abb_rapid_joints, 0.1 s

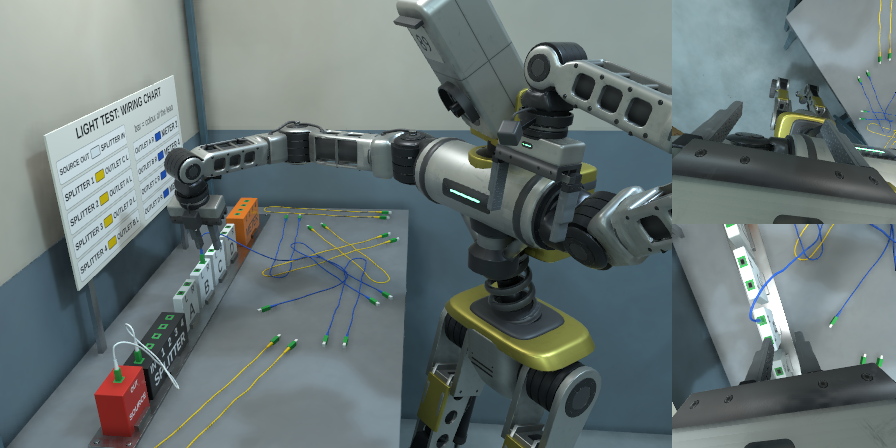R joints 84 68 -81 83 78 -108 145, 418 -482 162, -21 -22 -95, -74 67 1, 30. L joints 152 58 -82 136 -27 100 -92, 159 176 387, 8 -5 -100, -1 -100 5, 110. Torso joints 452. Base. Camera 792 742 726, -46 -80 -39, -86 51 -3
T_ROB_R: MoveAbsJ [84.3,68.2,-81.3,83.3,78.1,-108.0,145.2], vmax, fine, tool0;
T_ROB_R: g_MoveTo 30.3;
T_ROB_L: MoveAbsJ [152.1,57.7,-82.4,135.6,-26.8,99.9,-92.0], vmax, fine, tool0;
T_ROB_L: g_MoveTo 110.0;
Set_torso [452.1];
Set_base [0.0,0.0,0.0];

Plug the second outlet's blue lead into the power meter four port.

T_ROB_R: MoveAbsJ [81.2,78.7,-76.2,92.5,90.5,-99.0,149.4], vmax, fine, tool0;
